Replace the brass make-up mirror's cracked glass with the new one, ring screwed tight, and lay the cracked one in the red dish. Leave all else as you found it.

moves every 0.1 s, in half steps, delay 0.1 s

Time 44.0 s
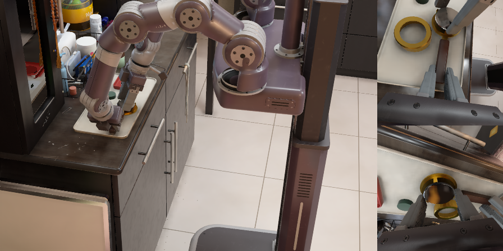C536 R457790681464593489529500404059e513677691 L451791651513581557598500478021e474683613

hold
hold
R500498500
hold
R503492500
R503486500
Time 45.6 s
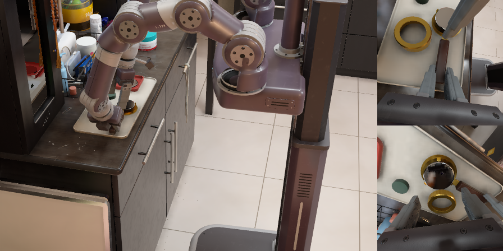C536 R449785677480598494550505414089e487664684 L451791651513581557598500478021e474683613

R467496487510476487500
R465498487509474485500
R466500488508472484500
R474502490506476485500
R485504494504480489500
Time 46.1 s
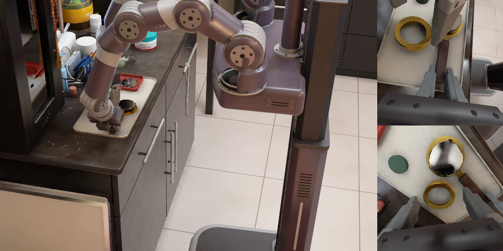C536 R441785674495600498570502429089e484672682 L451791651513581557598500478021e474683613

R495502496502488493500
hold
hold
R500510500500500503496
R498522501500498503500
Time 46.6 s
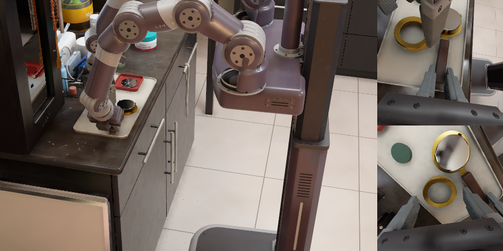C536 R439786673500600500575500434089e483676681 L451791651513581557598500478021e474683613

R500526500
R501520502
R503514500
R503506500
R503502500
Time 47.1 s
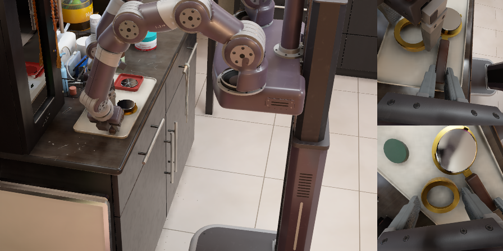C536 R439792673499600500576500434085e482680681 L451791651513581557598500478021e474683613

hold
R501500502500500500460
R503498500500500500460
R503498500500500500460
R503498500500500500490
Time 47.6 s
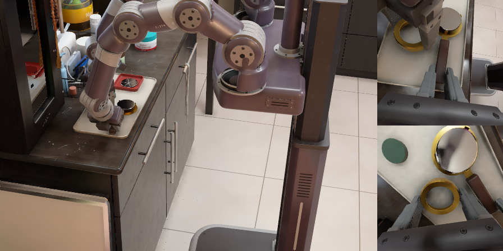C536 R439793673500600500576500434075e482680681 L451791651513581557598500478021e474683613

R501498502500500500490
R501498502500500500490
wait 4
R502490499
R502482499500498500500
R503476500500484500500
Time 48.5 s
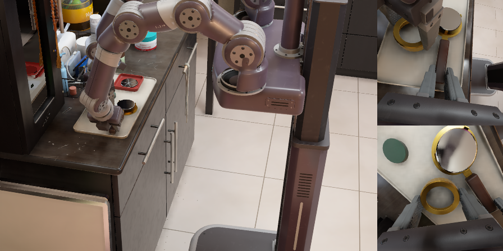C536 R439791673500600500576500435075e482679681 L451791651513581557598500478021e474683613

R504470502500470500500
R507476502500470500500
R511484504500474500500
R519490508500472500500
R523488510500468500500
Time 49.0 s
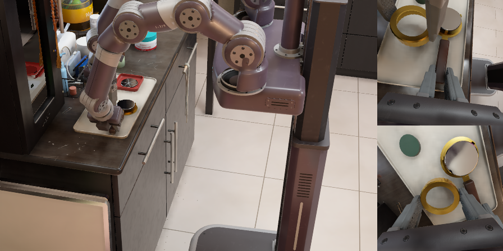C536 R441786674499600500591500458075e484673682 L451791651513581557598500478021e474683613

R527490512500466500500
R529492511500466500500
R530494512500468500500
R530494512500466500500
R530494512500466500500
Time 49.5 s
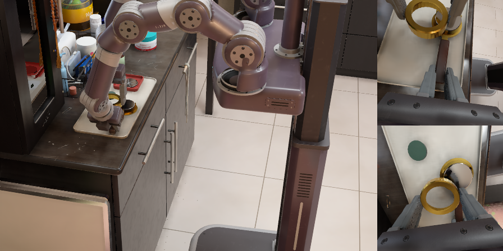C536 R448784677499600499599501489075e485668683 L451791651513581557598500478021e474683613

R530496512500466500500
R530498512499466498500
R527500512500466500500
R527500512502468499500
R526500510500468500500
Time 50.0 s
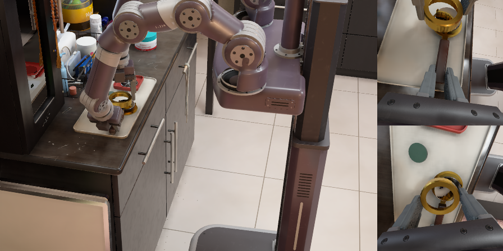C536 R456784680500600499598500521075e487664685 L451791651513581557598500478021e474683613

R522502509500470500500
R515502506500476500500
R507500502500488500500
hold
hold
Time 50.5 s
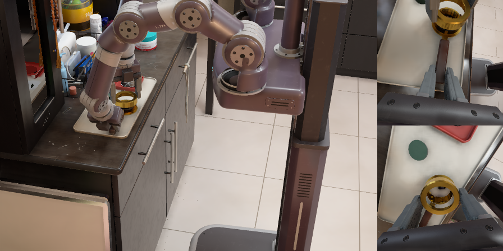C536 R459785681500600499592500538075e487664685 L451791651513581557598500478021e474683613

R502506499
R502516499503500500500
R502518499
R504516499
R503512500
R503510500
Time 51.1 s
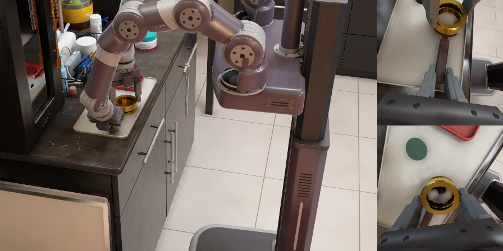C536 R459789681500600501593500538075e486668684 L451791651513581557598500478021e474683613

R503506500
R501504502498502501500
R501502502500514500500
R501502502500532500500
R501502502500552500500
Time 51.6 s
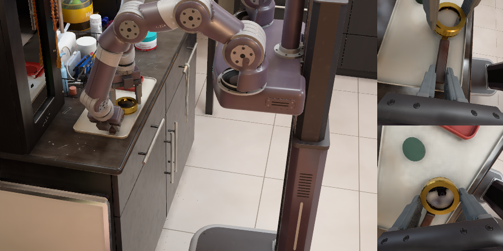C536 R459791681500600500595500531075e485669685 L451791651513581557598500478021e474683613

R501502502500568500500
R503502500500584500500
R503502500500594500500
R503502500500600500500
R503502500500602500500
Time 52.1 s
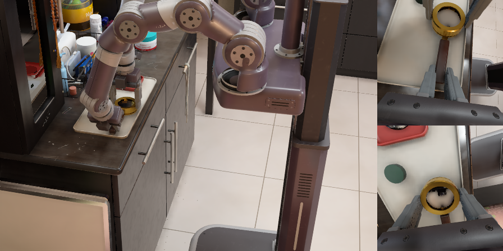C536 R459791681500600500591500458075e485669685 L451791651513581557598500478021e474683613

R503502500500600500500
R503502500500600500500
R503502500500600500500
R503502500500602500500
R503502500500602500500
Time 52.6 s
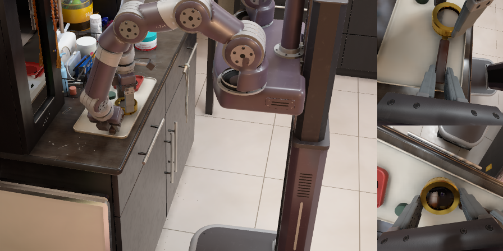C536 R458791681500600500519500402075e486669685 L451791651513581557598500478021e474683613

R503502500500600500500
R503502500500602500500
R503502500500602500500
R503502500500600500500
R502502499500600500500
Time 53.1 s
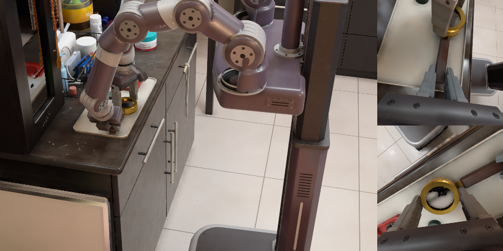C536 R459791681500600500431500428075e486669685 L451791651513581557598500478021e474683613

R502502499500600500500
R502502499500602500500
R502502499500602500500
R502502499500600500500
R502502499500602500500
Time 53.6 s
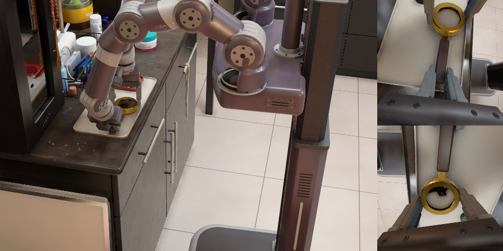C536 R459791681500600500401500515075e486669685 L451791651513581557598500478021e474683613

R502502499500602500500
R502502499500600500500
R502502499500592500500
R502502499500558500500
R502502499500520500500
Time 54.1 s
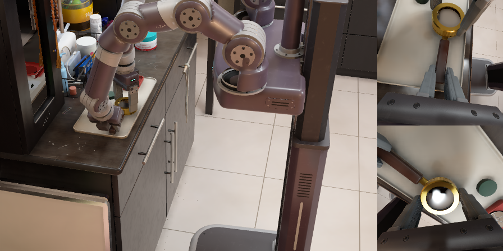C536 R459791681500600500449500586075e486669685 L451791651513581557598500478021e474683613

hold
hold
R502502499500502500510
R502502499500502500508
hold
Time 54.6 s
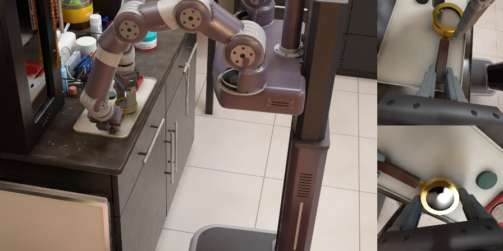C536 R459791681500600500453500588085e486670685 L451791651513581557598500478021e474683613

hold
R503498500500492500500
R501498502500454500500
R501496502500412500500
R503496500500394500500
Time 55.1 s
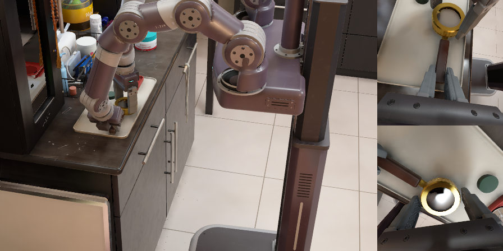C536 R459791681500600500433500574083e486669685 L451791651513581557598500478021e474683613

R503496500500392500500
R501496502499390498500
R501496502499390498500
R502496499498392501500
R502496499498390501500
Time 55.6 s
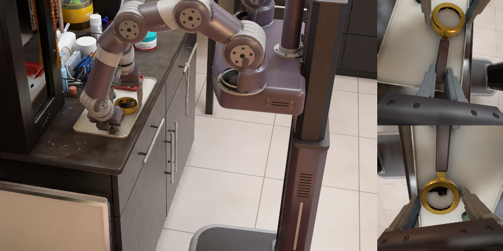C536 R459791681500600500402500480083e486669685 L451791651513581557598500478021e474683613

R503496500500390500500
R501496502500392500500
R501496502500390500500
R503496500500390500500
R503498500500390500500
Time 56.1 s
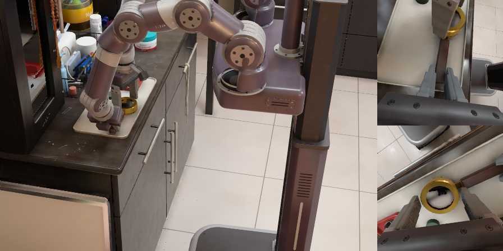C536 R459790681500600500468500405083e487668685 L451791651513581557598500478021e474683613

R503500500500390500500
R500500500500392500500
R500500500500390500500
R503502500500392500500
R503502500500390500500
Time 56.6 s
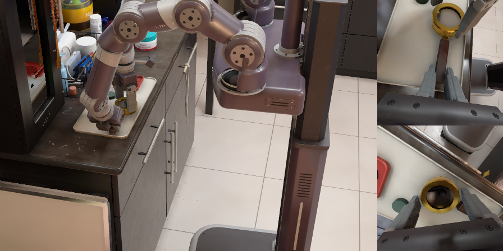C536 R458790681500600500566500425083e487669685 L451791651513581557598500478021e474683613

R503500500500392500500
R503500500500394500500
R501500502500414500500
R501500502500436500500
R503500500500458500500
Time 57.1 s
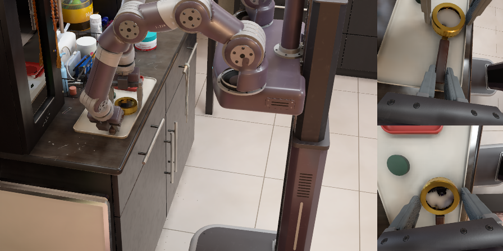C536 R459791681500600500600500507083e486670685 L451791651513581557598500478021e474683613

R502498499498476501500
R500498500498490501500
hold
hold
R503498500501500502460
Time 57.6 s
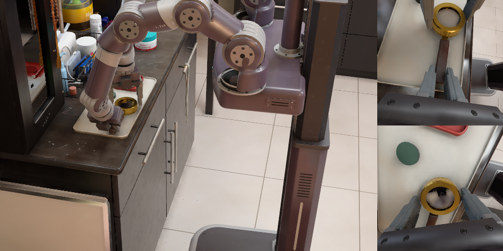C536 R458791681500600500597500524083e486670685 L451791651513581557598500478021e474683613

R503498500501500502460
R503498500500500500460
R503498500500500500490
R503498500500508500490
R503498500500546500490
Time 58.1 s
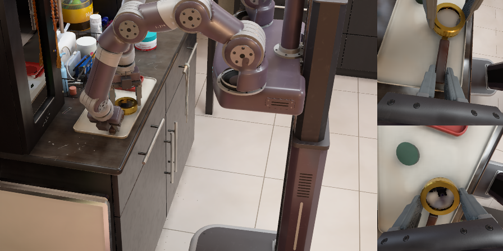C536 R459791681500600500598500521075e487669685 L451791651513581557598500478021e474683613

R503498500500588500500
R502498499500606500500
R502498499500608500500
R503498500500610500500
R503498500500610500500
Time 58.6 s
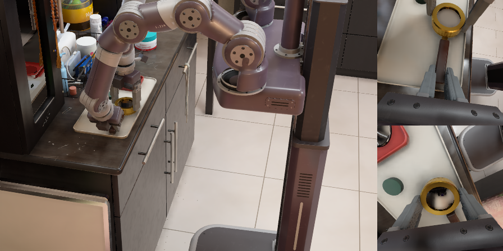C536 R459791681500600500574500433075e487670685 L451791651513581557597500478021e474683613

R503498500500608500500
R503498500500608500500
R500498500500610500500
R500498500500608500500
R503498500500608500500
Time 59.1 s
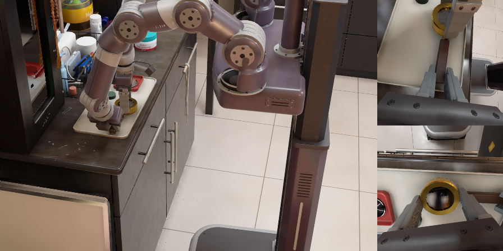C536 R458791681500600500479500402075e487670685 L451791651513581557598500478021e474683613

R503498500500608500500
R503498500500610500500
R502498499500610500500
R502498499500610500500
R502498499500608500500
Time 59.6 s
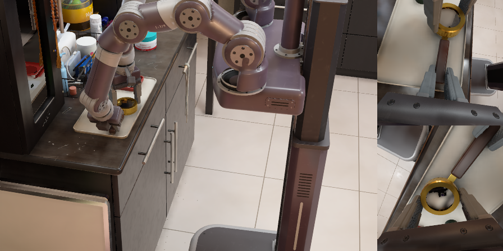C536 R459791681500600500405500468075e487670685 L451791651513581557598500478021e474683613

R503498500500608500500
R503498500500610500500
R503498500500610500500
R502498499500602500500
R502498499500564500500
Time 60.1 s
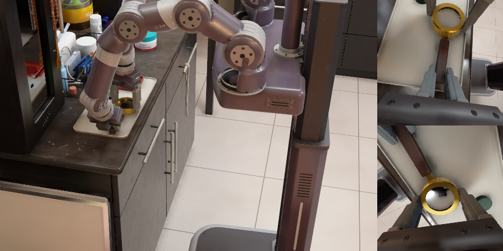C536 R459791681500600500424500565075e487670685 L451791651513581557598500478021e474683613

hold
hold
hold
R503498500500500500510
R503498500500500500508
hold
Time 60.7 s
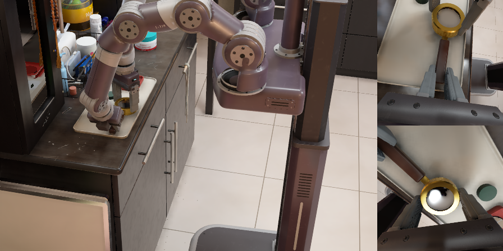C536 R459791681500600500430500572085e487670685 L451791651513581557598500478021e474683613

hold
R500498500500474500500
R500498500500430500500
R503496500500400500500
R503496500500392500500
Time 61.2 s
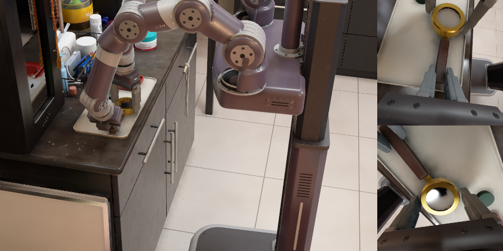C536 R458791681500600500410500543083e487670685 L451791651513581557598500478021e474683613

R503496500500392500500
R503496500500390500500
R503496500500390500500
R501496502499392498500
R501496502499390498500
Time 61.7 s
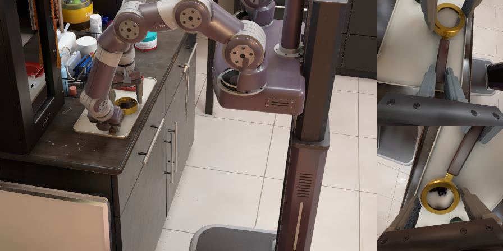C536 R459790681500600500417500444083e487669685 L451791651513581557598500478021e474683613

R503496500500390500500
R503496500500390500500
R503498500500392500500
R501500502500392500500
R501500502500390500500
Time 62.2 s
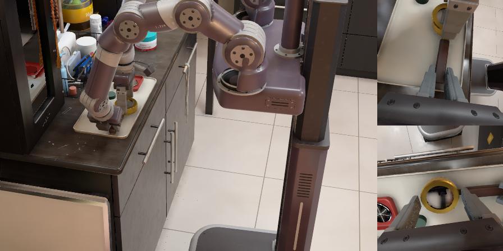C536 R459790681500600500506500400083e488669685 L451791651513581557598500478021e474683613

R503500500500390500500
R502500499500390500500
R502500499500390500500
R501500502500390500500
R501500502500392500500
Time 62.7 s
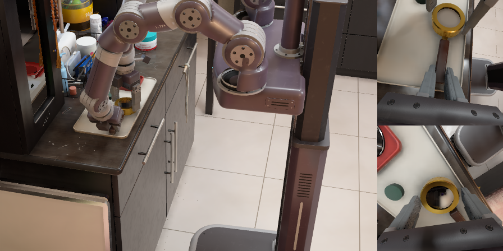C536 R459791681500600500590500456083e488670685 L451791651513581557598500478021e474683613

R503502500500392500500
R503502500500402500500
R501500502500424500500
R500500500500448500500
R502498499500470500500
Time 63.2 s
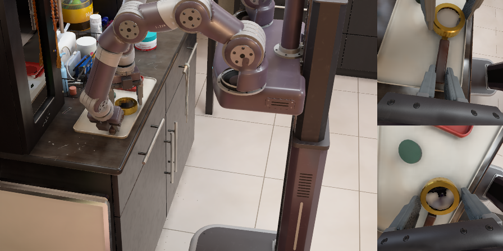C536 R459791681500600500592500539083e487670685 L451791651513581557598500478021e474683613

R503498500498484501500
hold
hold
R503498500500500500500
R503498500500500500460
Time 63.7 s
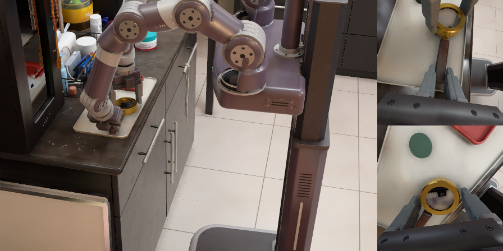C536 R459791681500600500587500549083e487670685 L451791651513581557598500478021e474683613

R502498499500500500460
R500498500500500500460
R501498502500500500490
R503498500500526500490
R503498500500570500490
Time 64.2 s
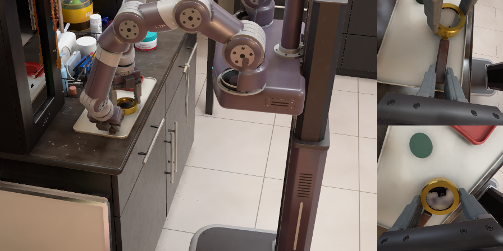C536 R459791681500600500590500543075e487670685 L451791651513581557598500478021e474683613

R503498500500600500500
R503498500500606500500
R503498500500608500500
R503498500500608500500
R503498500500610500500
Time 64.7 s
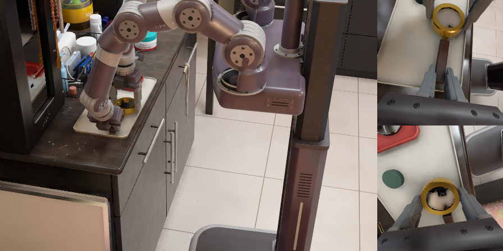C536 R459791681500600500585500447075e488670685 L451791651513581557597500478021e474683613

R503498500500608500500
R503498500500608500500
R502498499500610500500
R502498499500610500500
R503498500500610500500
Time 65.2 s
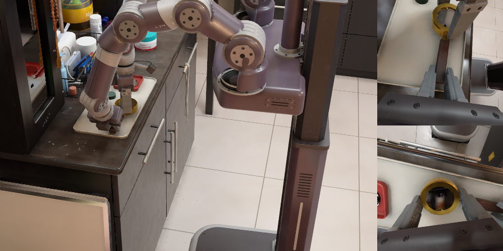C536 R459791681500600500497500400075e488670685 L451791651513581557597500478021e474683613

R503498500500608500500
R503498500500608500500
R502498499500608500500
R502498499500610500500
R502498499500610500500
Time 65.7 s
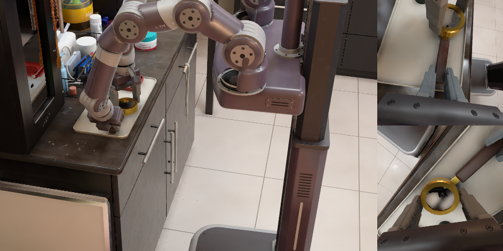C536 R459791681500600500412500453075e488671685 L451791651513581557597500478021e474683613

R502498499500608500500
R502498499500608500500
R502498499500610500500
R500498500500586500500
R498498501501546502490
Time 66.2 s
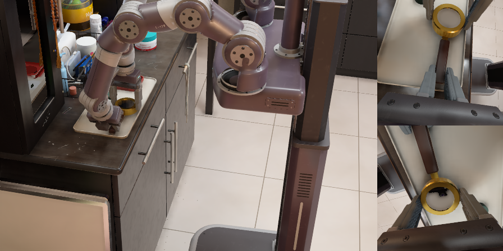C536 R459791681501600500410501543076e488671685 L451791651514581557597500477021e474683613

R498498501500516503490
R500498500498504501490
hold
hold
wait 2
R500498500500502500511 L503498500500500500519
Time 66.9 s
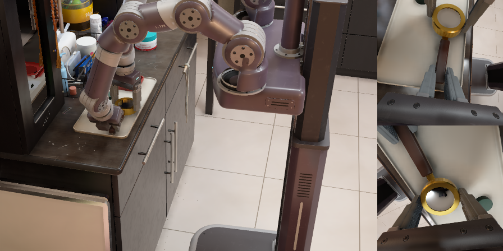C536 R459792681500600500412500548075e488671685 L451791651513581557597500478021e474683613

hold
hold
hold
R504494502 L503494500
R503488500 L503486500
R503476500 L503476500
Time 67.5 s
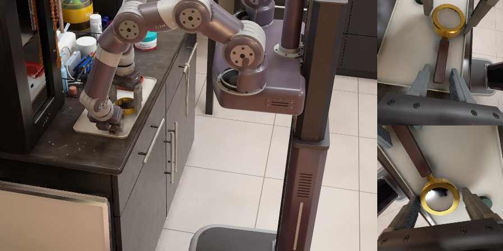C536 R459791681501600500413501549086e488670685 L451791651513581557597500478040e475682613

R503464500 L503466500
R507460502501498504503 L502460496497496502520
R512458503499496511500 L506458488491490505500
R527456502497492520503 L513456477486486505540
R545452506498488524500 L522456463482482509500
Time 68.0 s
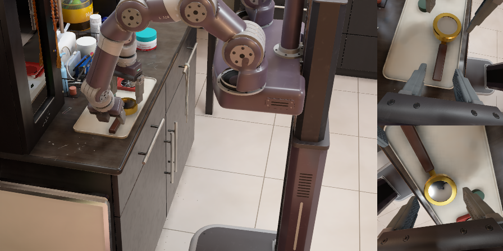C536 R460781682494600499412495547092e494658686 L452781649508584554599501483075e479669613

R555450508498486527500 L527454454479478511514
R556450507498486527500 L529452450479476511500
R548452506498488524500 L524454456481480512500
R532454506500490520500 L516458468485484509500
R517468502500494513500 L508470481489488506500
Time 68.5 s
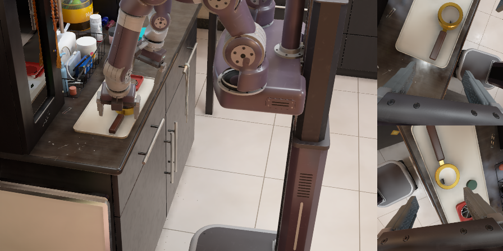C536 R474768683470595495411474536092e507644688 L458769637489592539599511502094e492651611

R506486501 L502484493
L502496499
hold
R503498500
R503498500501498502500
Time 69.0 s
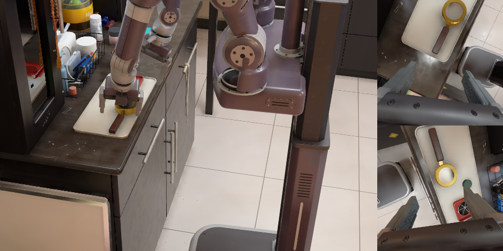C536 R474765684467594495411471535092e508643688 L459766636487593535599512505094e494649611

R503498500
R503498500500500500500
hold
hold
hold
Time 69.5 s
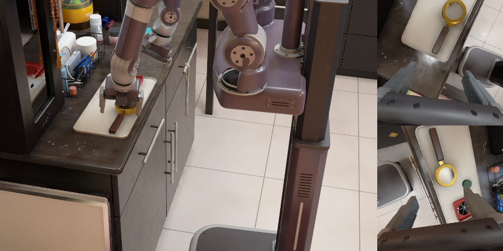C536 R475765684466594495411470534092e508642688 L459766636487593535599512505094e494649611

hold
hold
hold
hold
hold
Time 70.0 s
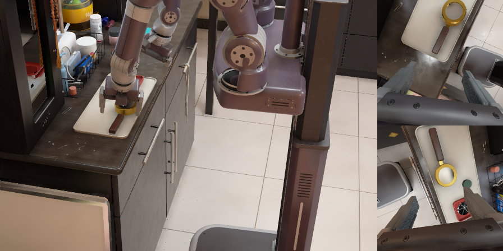C536 R475765684466594495411470534092e508642688 L459766636487593535599512505094e494649611

done
